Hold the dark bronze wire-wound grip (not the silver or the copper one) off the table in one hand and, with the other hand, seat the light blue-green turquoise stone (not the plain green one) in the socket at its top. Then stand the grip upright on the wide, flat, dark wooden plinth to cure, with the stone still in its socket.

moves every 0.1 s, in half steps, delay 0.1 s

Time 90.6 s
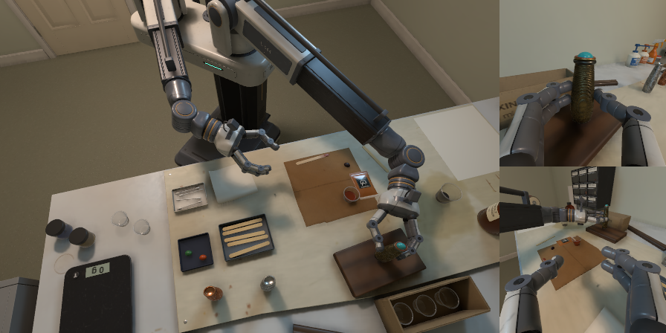C561 R513647340590527465464500407056t500463646i512536646m488536647e450627386 L583660284465511407406500535029t500523645i512479646m488476646e586646358

L499508502
L498506504
L498504504
L499502502
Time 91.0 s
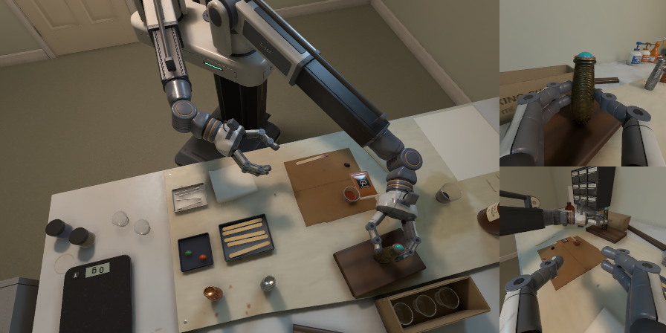C561 R513647340590527465464500407056t500463646i512536646m488536647e450627386 L583663284466511407406500534029t500523645i512479646m488476646e587648358

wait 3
L499498502t500491498i500506499m500508498
Lt500499500i500501500m500501500
Lt500501500i500499500m500498500
Lt500502500i500497500m500497500
Lt500503500i500496500m500496500
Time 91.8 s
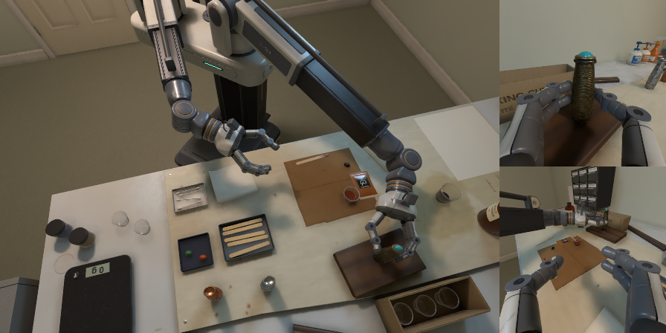C561 R513647340590527465464500407056t500463646i512536646m488536647e450627386 L583663284466511407406500534032t500525646i512477646m488475647e587649358

Lt500508500i500491500m500493500
Lt500510500i500489500m500491500
hold
Li500495500
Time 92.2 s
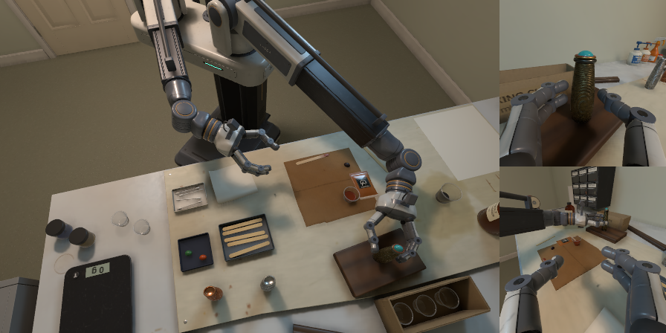C561 R513647340590527465464500407056t500463646i512536646m488536647e450627386 L583664284466511407406500534043t500531646i512471647m488470647e587649358

Lt500502500
hold
hold
L502496505
L503494511
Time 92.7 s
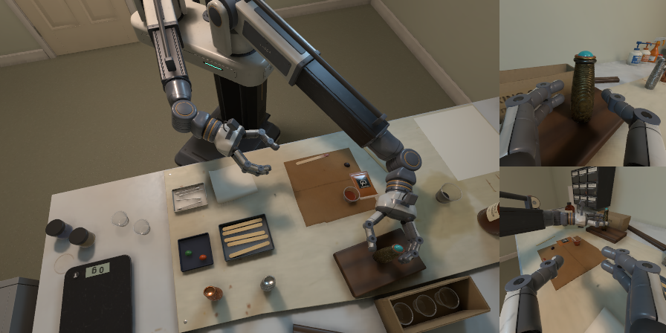C561 R513647340590527465464500407056t500463646i512536646m488536647e450627386 L583663284466511407406500534055t500537645i512465647m488465647e587649358

L507494524
L513492539
L519488552
L521482562
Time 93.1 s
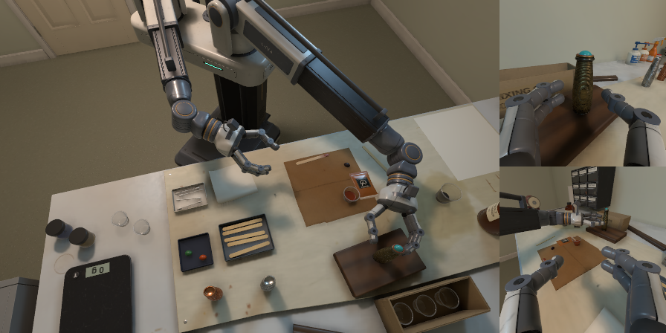C561 R513647340590527465464500407056t500463646i512536646m488536647e450627386 L585663290466511407406500534055t500537645i512465647m488465647e588649362

L521476564
L523466565
L521458557
L517452548
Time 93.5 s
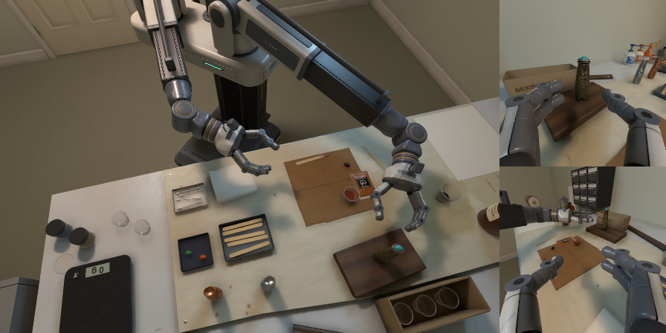C561 R513647340590527465464500407056t500463646i512536646m488536647e450627386 L589658301466511407406500534055t500537645i512465647m488465647e591645373

L511454534
L506464522
L502474513
hold
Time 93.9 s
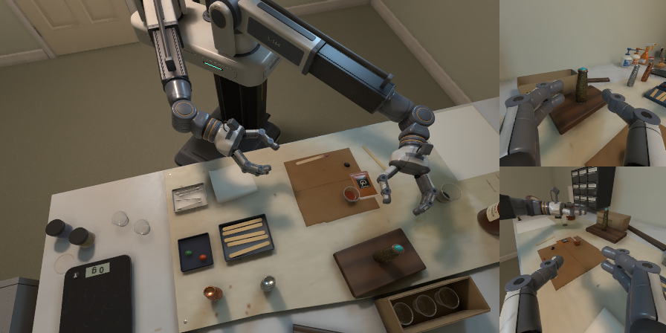C561 R513647340590527465464500407056t500463646i512536646m488536647e450627386 L592649309466511407406500534055t500537645i512465647m488465647e593637380

hold
hold
hold
hold
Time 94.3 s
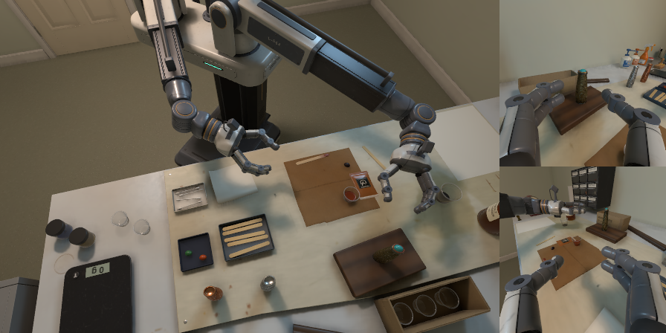C561 R513647340590527465464500407056t500463646i512536646m488536647e450627386 L592649310466511407406500534055t500537645i512465647m488465647e593636381

hold
hold
hold
hold
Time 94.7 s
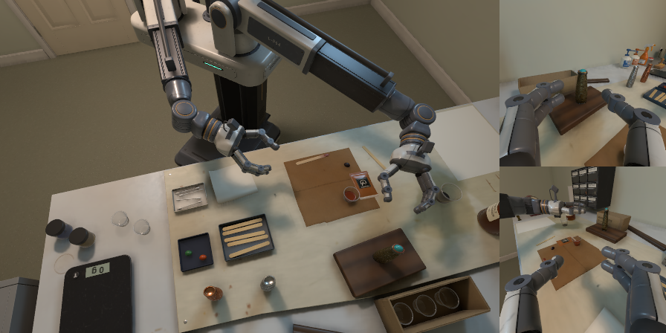C561 R513647340590527465464500407056t500463646i512536646m488536647e450627386 L592649309466511407406500534055t500537645i512465647m488465647e593636381

done
